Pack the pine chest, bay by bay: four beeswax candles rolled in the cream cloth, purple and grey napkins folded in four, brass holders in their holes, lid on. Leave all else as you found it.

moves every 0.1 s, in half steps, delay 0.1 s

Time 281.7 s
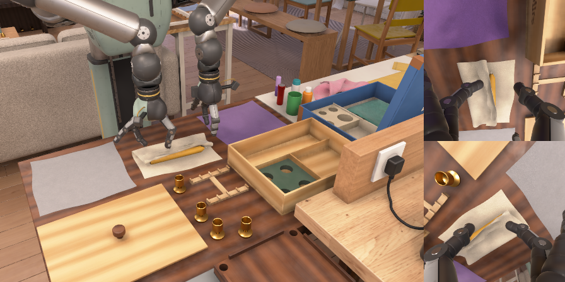C533 R456649479500600500401500515048t500459645i523602629m500525646r477602629e390543487 L497649505501600498532498405048t500541645i523398630m500475647r477397629e526546568

R498500510500480500500t500512500 L497506513498486501500t500488500
R500500509500480500500t500512500 L497508513500488500500t500498499m500503499
R500502509500480500500t500503499m500495499 L499510512500492500500t500496499i500501501m500509498r500501501
R500502509500482500500t500507498i500497503m500488497r500498502 L498510510t500498500i500500499m500501500r500500499
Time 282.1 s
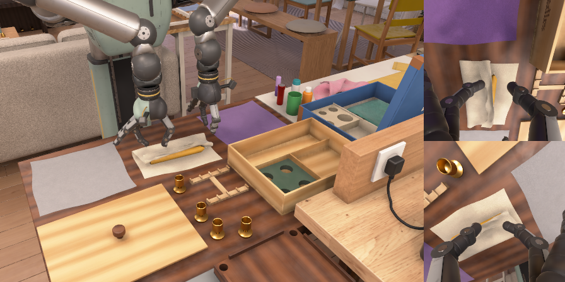C533 R456650480500600500400500500032t500471645i523602629m500521646r477602629e390543487 L497651507502600497543497410035t500530645i523398630m500477647r477397629e528547569

R499502507500482500500t500503499i500501500m500501500r500500499 L498510510t500495500m500498500
R499500507500480500500m500499500 L497510508m500496501r500499499
R500500509500480500500t500502501m500507502 L498510505t500498500m500501500r500498498
R500502509500480500500m500504501r500504496e502514495 L498510505t500495498i500498499m500510497r500499499
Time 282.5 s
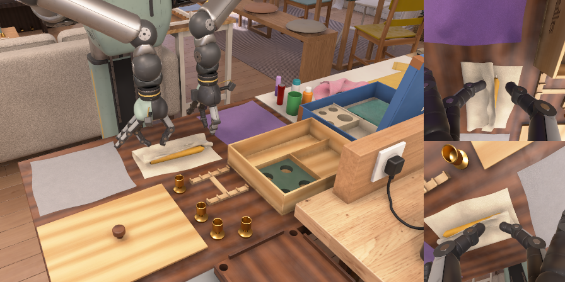C533 R456650481500600500401500485024t500476644i523603629m500517646r477600632e391542488 L496654509501600497544497410031t500527645i523401632m500478646r477400632e529549569

R501502506499480498500r500504496e498518492 L498512505t500498500i500496496m500499500r500497497
R499502507500480500500r500504496 L498512505
R499502507500482500500 L496512506
R502502508500482500500 L498512505r500497497
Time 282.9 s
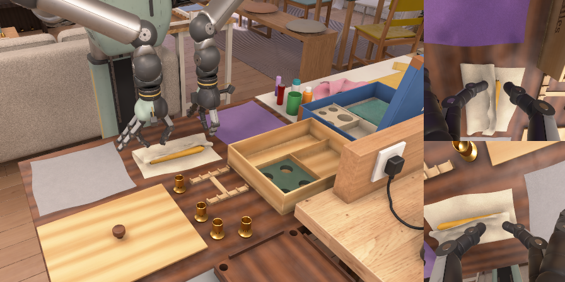C533 R456651482500600500404500472026t500477645i523601630m500521647r477599632e390544487 L496656509502600497544497410024t500524644i523400631m500482645r477401632e529550569

R502504508500484500500 L498510505
R501508511500486500500r500504496 L497508504
R500512513500492500500 L499508503r500497498
R502518513 L499508503
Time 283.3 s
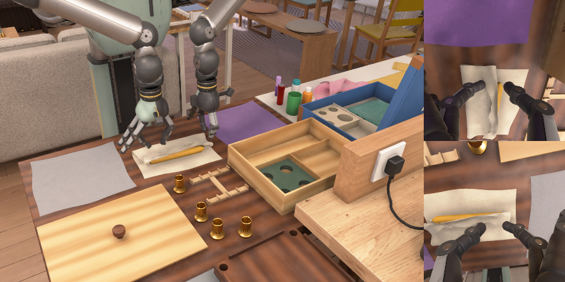C533 R457652484500600500408500460026t500477645i523601630m500521647r477598633e391544487 L496659510501600497544497410029t500524645i523398629m500478646r477401633e529552568

R504520512 L498506505r500496496
R504520512r500504496 L498504505
R505518509 L499502503
R503514505 L499502503r500499499
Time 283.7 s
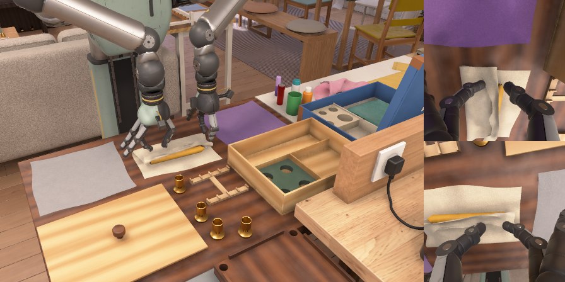C533 R457656486500600500409500458026t500477645i523601630m500521647r477598633e393547486 L495660510501600497544497410029t500524645i523398629m500478646r477399630e529553568

R500508504
Rr500504496
R499500503
hold
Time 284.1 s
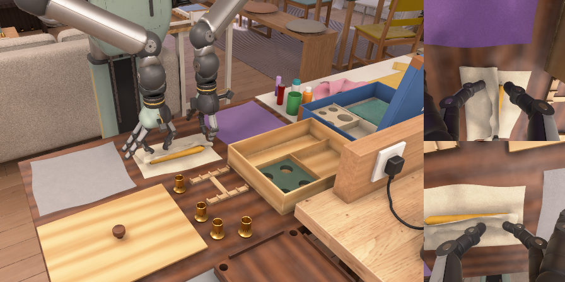C533 R458659487500600500409500458026t500477645i523601630m500521647r477598633e394548486 L495661511501600497544497410029t500524645i523398629m500478646r477398629e529553568

hold
Rr500504496
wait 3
Rr500504496 L499500503
R499500503 L501504502
R499504503 L501508502
R499506503 L500510500
R499506503 L500512500
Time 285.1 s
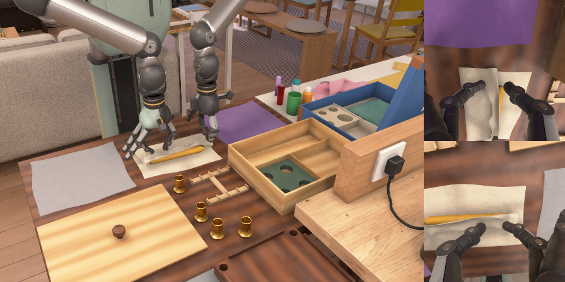C533 R458660487500600500409500458026t500477645i523601630m500521647r477597634e394549486 L496662510501600497544497410029t500524645i523398629m500478646r477398629e529554568

R499508503r500504497 L499514503
R499508503 L499514503
R499508503 L501514502
R499508503r500504496 L501514502
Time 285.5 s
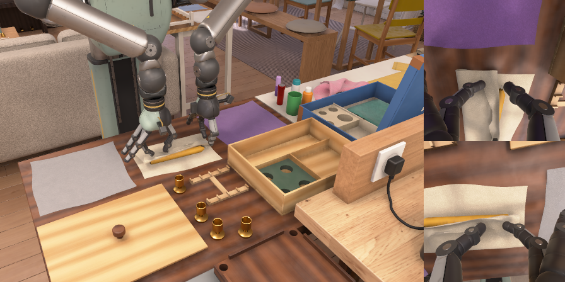C533 R458662487500600500409500458026t500477645i523601630m500521647r477598633e395550486 L496665510501600497544497410029t500524645i523398629m500478646r477398629e529556567

R500508504 L501512502
R500506504r500504497 L501510502
L501508502
R501500502 L499506503
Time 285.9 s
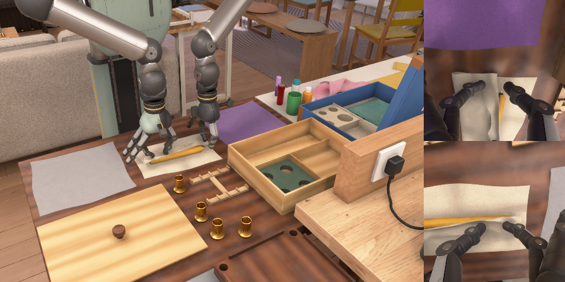C533 R458664487500600500409500458026t500477645i523601630m500521647r477599632e395551485 L496668510501600497544497410029t500524645i523398629m500478646r477398629e529558567

Rr500501499
R499500503
hold
hold
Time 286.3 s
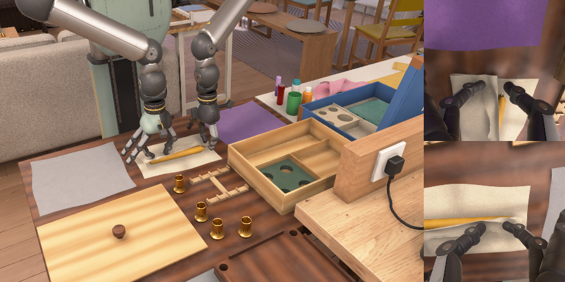C533 R458664487500600500409500458026t500477645i523601630m500521647r477603629e395551485 L496669510501600497544497410029t500524645i523398629m500478646r477398629e529559566

hold
hold
Rt500504500m500497500 Lt500497500m500503500
Rt500505500m500495500 Lt500495500m500505500
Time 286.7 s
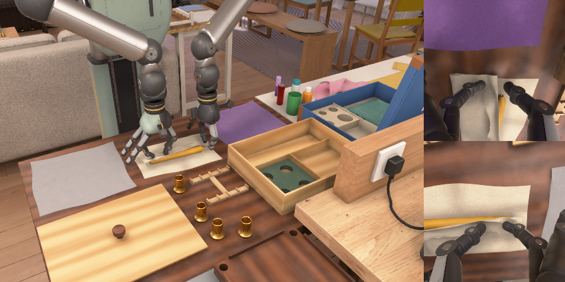C533 R458664488500600500409500458026t500477645i523601630m500521647r477602629e395551485 L496669510501600497544497410029t500524645i523398629m500478646r477398629e529559566

Rt500505500
Rt500505500m500495500 Lt500495500m500505500
Rt500505500m500495500 Lt500495500m500505500
Rt500505500m500495500 Lm500505500
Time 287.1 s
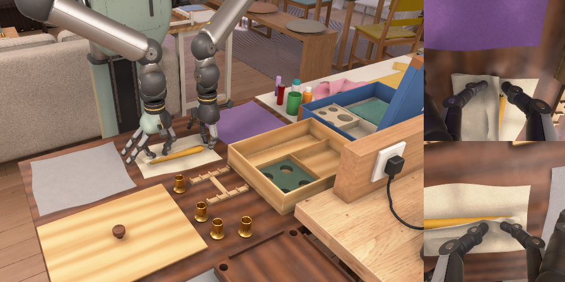C533 R458664488500600500409500458017t500482645i523601630m500516647r477602629e395551485 L496669510501600497544497410020t500520645i523398629m500482646r477398629e529559566

Rt500505500m500495500 Lt500496500m500505500
Rt500505500m500495500 Lt500495500m500505500
Rt500505500m500495500 Lm500505500
Rt500506500m500495500 Lt500496500m500505500
